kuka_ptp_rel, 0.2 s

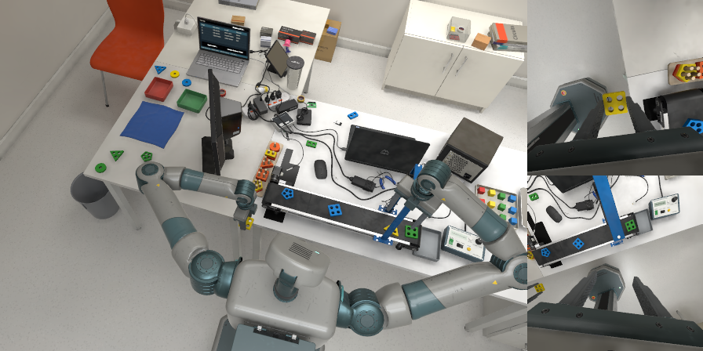R joints 129 62 -90 121 -55 109 -84, 408 -329 458, 0 0 -100, -51 -86 0, 84. L joints 80 50 -92 139 -101 88 -9, 408 209 121, 0 -1 -100, 99 -12 0, 52. Torso joints 673. Base. Camera -243 21 1627, 50 10 -86, 23 -97 3

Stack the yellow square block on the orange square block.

R: PTP_REL {A1 0.02, A2 -0.03, A3 0.01, A4 0.02, A5 0.03, A6 -0.01, A7 0.05}
L: GRIP(41.7)
SET_base({forward -12.6, left -50.8, turn_left -0.93})
